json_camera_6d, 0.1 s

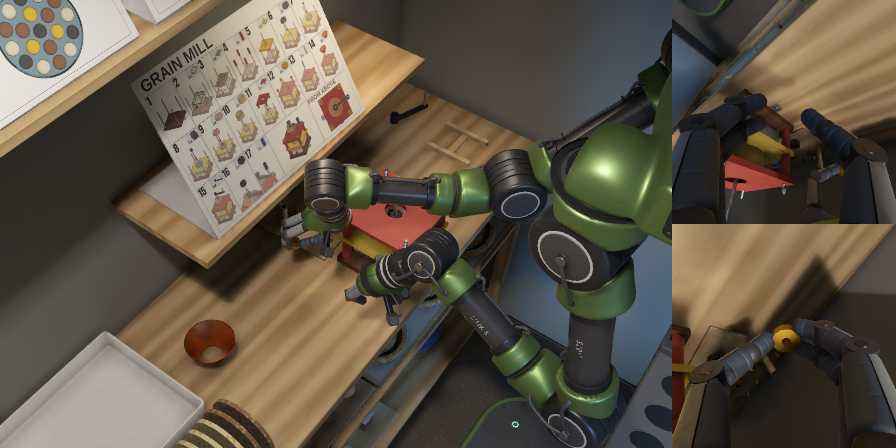R -78 34 1673, -53 41 74, -84 -15 -51, 16, tips 0 -17 145, 12 16 146, -12 16 146. L 75 139 1580, -6 36 93, -99 11 -10, 32, tips 0 25 146, 12 -24 147, -12 -24 147. Base. Camera 1427, 1 -65 -76
{"right": {"position": [-0.078, 0.034, 1.673], "rotation": [0.097, 0.899, -0.426, -0.844, -0.153, -0.514], "gripper": 0.016, "thumb": [0.000, -0.017, 0.145], "index": [0.012, 0.016, 0.146], "middle": [-0.012, 0.016, 0.146]}, "left": {"position": [0.075, 0.139, 1.580], "rotation": [0.144, 0.927, -0.346, -0.988, 0.115, -0.103], "gripper": 0.032, "thumb": [0.000, 0.025, 0.146], "index": [0.012, -0.024, 0.147], "middle": [-0.012, -0.024, 0.147]}, "base": [0.000, 0.000, 0.000]}

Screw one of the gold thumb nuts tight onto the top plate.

{"right": {"position": [-0.069, 0.023, 1.671], "rotation": [0.410, 0.857, -0.311, -0.752, 0.125, -0.647], "gripper": 0.001, "thumb": [0.000, -0.003, 0.140], "index": [0.012, 0.005, 0.142], "middle": [-0.012, 0.004, 0.141]}, "left": {"position": [0.075, 0.139, 1.580], "rotation": [0.143, 0.927, -0.346, -0.988, 0.114, -0.103], "gripper": 0.032, "thumb": [0.000, 0.025, 0.146], "index": [0.012, -0.024, 0.147], "middle": [-0.012, -0.024, 0.147]}, "base": [0.000, 0.000, 0.000]}
